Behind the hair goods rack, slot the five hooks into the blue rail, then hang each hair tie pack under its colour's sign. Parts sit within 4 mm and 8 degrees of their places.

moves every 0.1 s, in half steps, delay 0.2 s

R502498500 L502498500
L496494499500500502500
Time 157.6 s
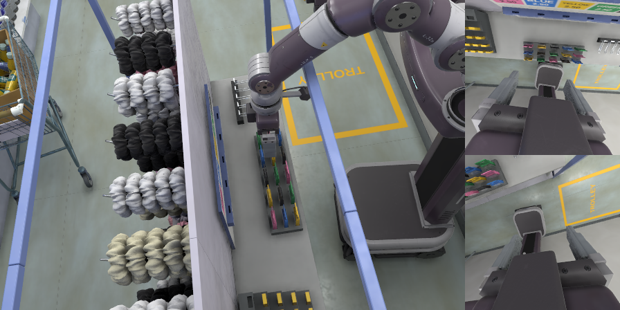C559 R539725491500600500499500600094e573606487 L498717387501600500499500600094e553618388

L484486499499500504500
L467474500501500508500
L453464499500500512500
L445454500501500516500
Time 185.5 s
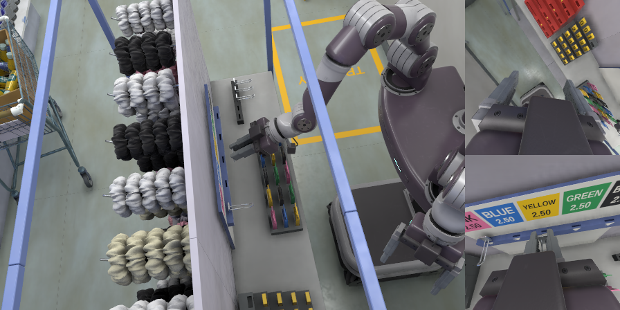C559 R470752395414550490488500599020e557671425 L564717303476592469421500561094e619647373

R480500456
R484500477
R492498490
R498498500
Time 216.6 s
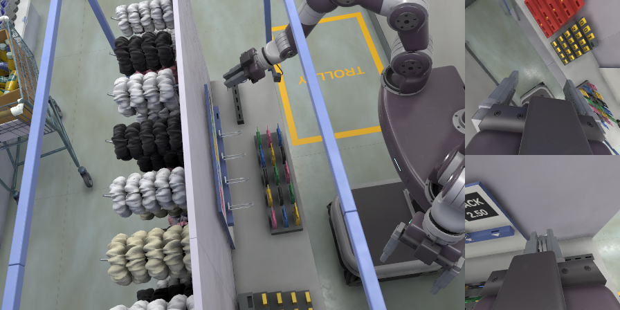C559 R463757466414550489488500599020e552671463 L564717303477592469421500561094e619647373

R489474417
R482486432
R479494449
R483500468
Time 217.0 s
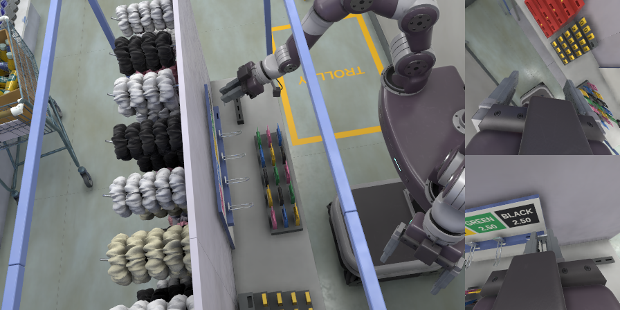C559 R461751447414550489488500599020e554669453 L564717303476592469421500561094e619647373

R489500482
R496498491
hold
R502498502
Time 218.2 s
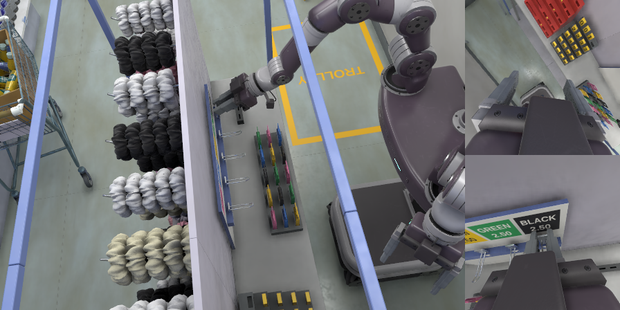C559 R456753440414550489487500599020e551671451 L564717303476592469421500561094e619647373

R502510500
R502508500
R502508500
R502510500
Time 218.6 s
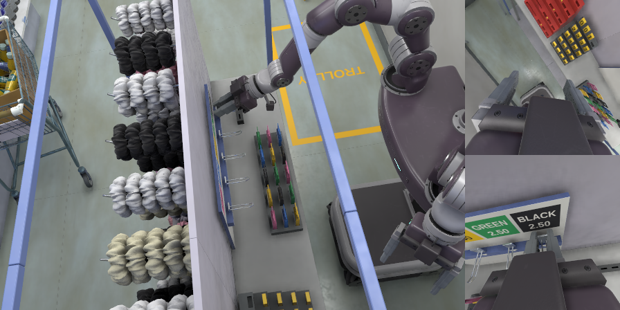C559 R456755440414550489487500599020e550673451 L564717303476592469421500561094e619647373

R502510500
R502508500
hold
R502500500
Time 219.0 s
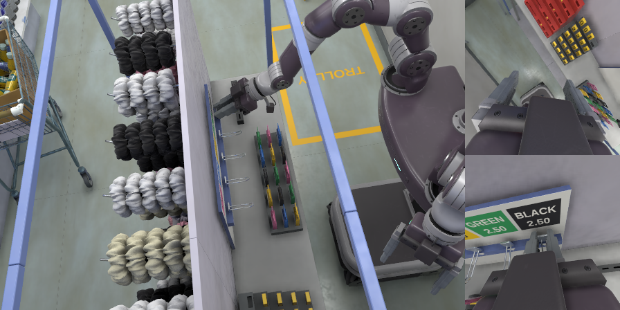C559 R456758440414550489487500599020e548674451 L564717303476592469421500561094e619647373

hold
hold
R502500500500500500510
R502500500500500500509
hold
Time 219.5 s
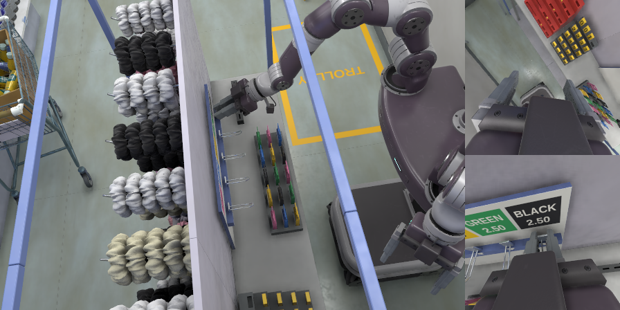C559 R456758440414549489487500599020e548675451 L564717303476592469421500561094e619647373

hold
R508492501
R520486504
R545480508
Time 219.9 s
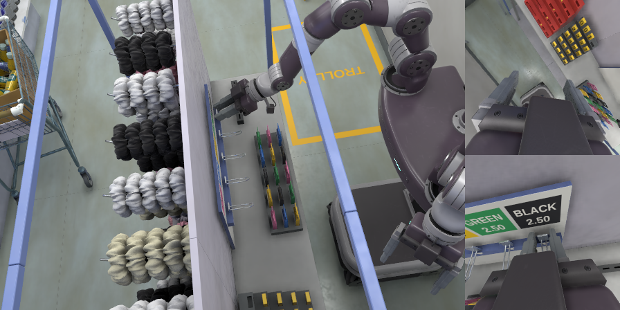C559 R457758440414549489487500599029e549674451 L564717303476592469421500561094e619647373

R575474512
R595482512
R606498511
R602524509500500500528
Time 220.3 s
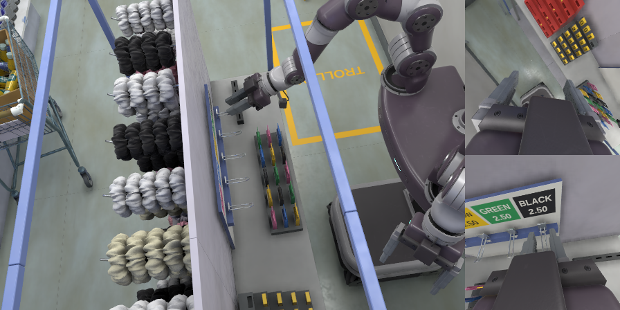C559 R472754442414549489487500599029e559667452 L564717303477592469421500561094e619647373

R591552505
R581572503
R577582502
R569580501
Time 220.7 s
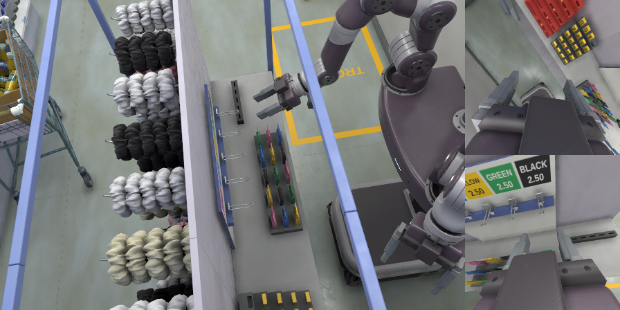C559 R492764443414549489488500599057e563669452 L564717303476592469421500561094e619647373

R557574500
R540560501
R526542501
R514522499
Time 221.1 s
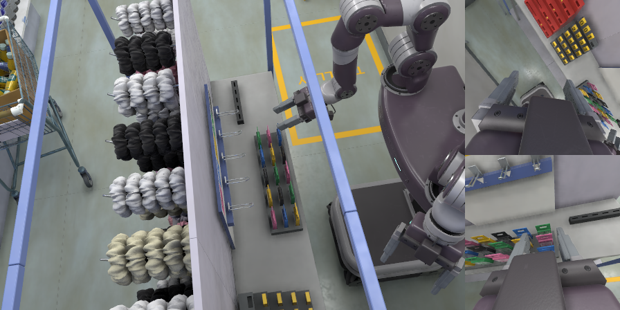C559 R505780443414549489488500599057e555683449 L564717303476592469421500561094e619647373

R506508499
hold
hold
hold
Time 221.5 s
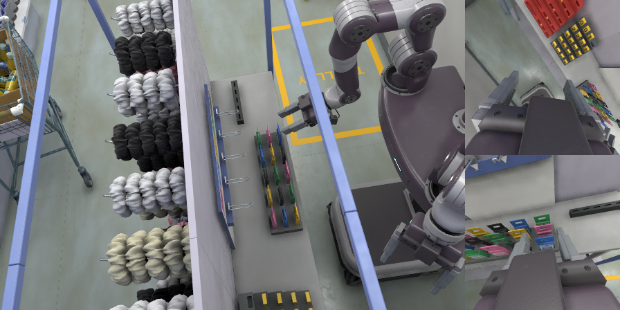C559 R506783443414549489487500599057e553686449 L564717303476592469421500561094e619647373

hold
R500500502
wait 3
R496512499
R492526499
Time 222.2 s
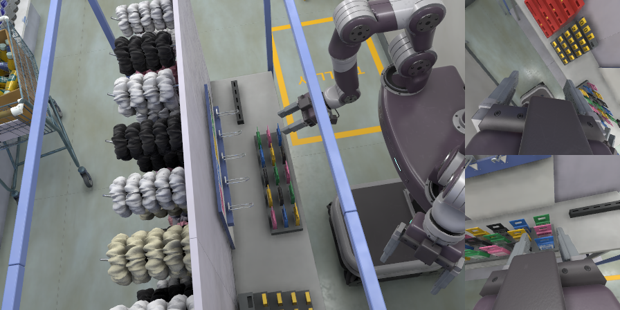C559 R506783443414549489487500599057e553686449 L564717303476592469421500561094e619647373

R490534500
R490538500
R492530499
R496516499500500500486
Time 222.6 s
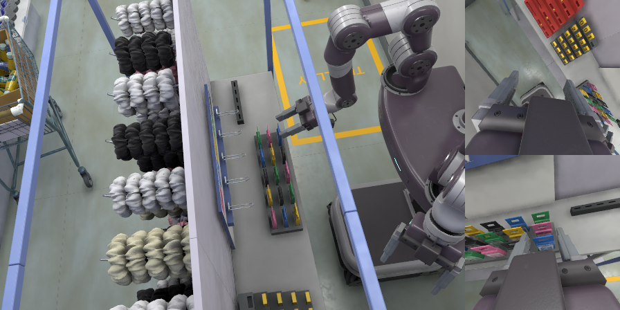C559 R504790443414549489487500599057e549693449 L564717303476592469421500561094e619647373

R500506500
R504502501
hold
R504498501
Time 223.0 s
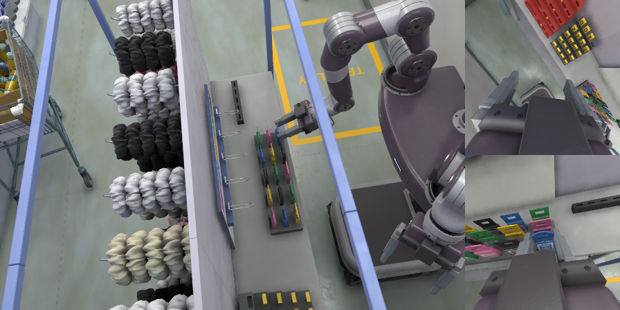C559 R504793443414549489487500599043e548696448 L564717303476592469421500561094e619647373

R504498501
R504496501
R502486500
R502470500
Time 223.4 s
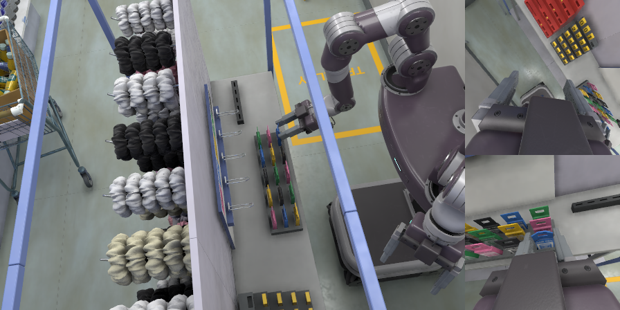C559 R504793443414549489487500599043e548696448 L564717303476592469421500561094e619647373

R502448500
R500426500
R498412491
R495404481
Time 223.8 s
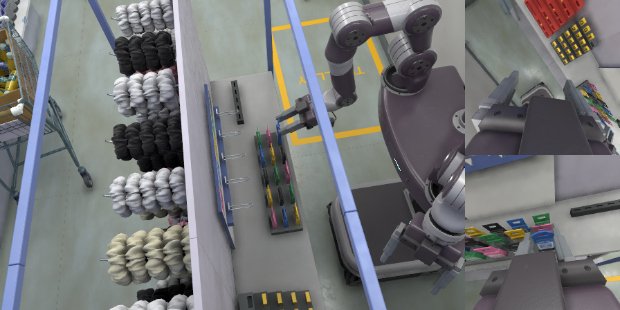C559 R504782443414549489487500599043e554684449 L564717303477592469421500561094e619647373

R489412459
R481426438e548440470 Le500502500
R474450418e524464458
R472474407e505486450 Le500498500
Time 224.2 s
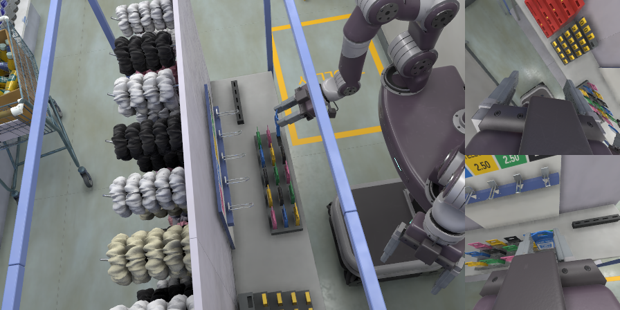C559 R502763434414549489488500599043e567667445 L564717303476592469421500561094e619647373

R473488402
R476496400
R473498402
R473498403
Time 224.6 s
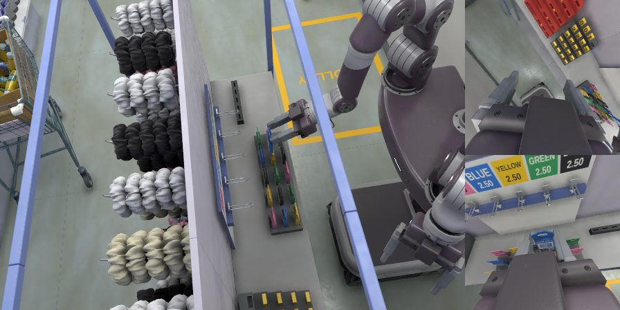C559 R496760413414549490488500599043e567667433 L564717303476592469421500561094e619647373

R474498408
R477498416
R476498431
R477498449
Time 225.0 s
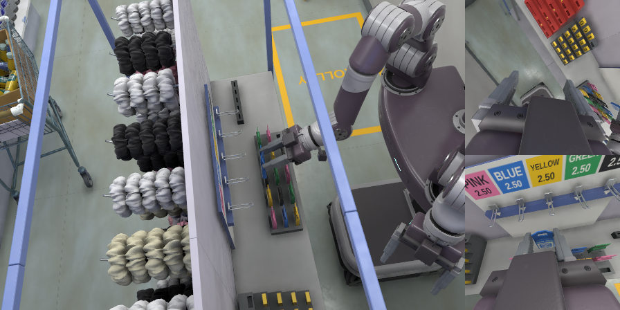C559 R490760392414550490488500599043e565671422 L564717303476592469421500561094e619647373

R481498470
R486498485
R493496495
hold
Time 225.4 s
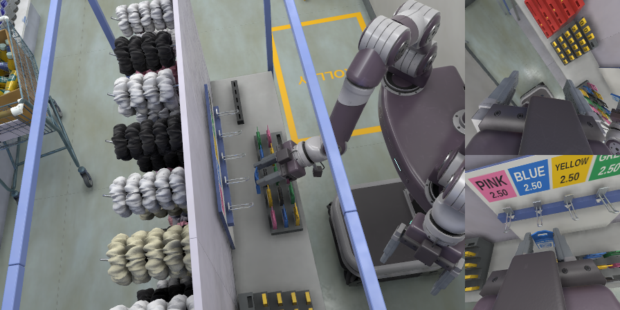C559 R486760384414549489488500599043e563673417 L564717303476592469421500561094e619647373

hold
hold
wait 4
R493498503
R484500501
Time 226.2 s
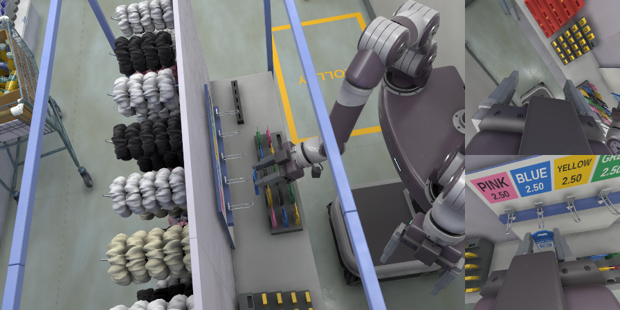C559 R486759384414549489488500599043e563673418 L564717303476592469421500561094e619647373

R480500498
R478502498
R474502497
R470504497
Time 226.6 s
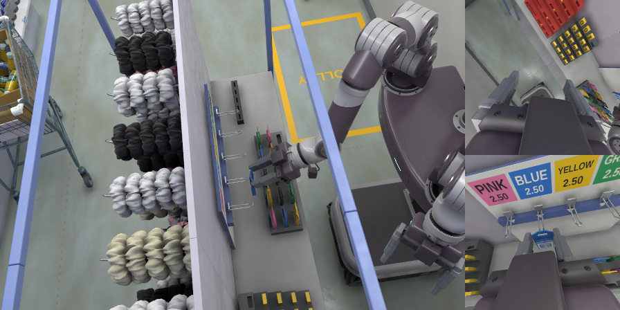C559 R482760383414549489488500599043e560675417 L564717303476592469421500561094e619647373

R462502497
R456502498
R460500497
R468498496
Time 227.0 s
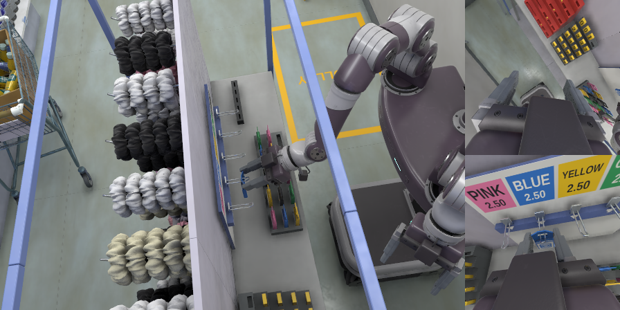C559 R474761382414549489488500599043e555678417 L564717303476592469421500561094e619647373

R478496498
R490498500500500500514
R496498501
hold
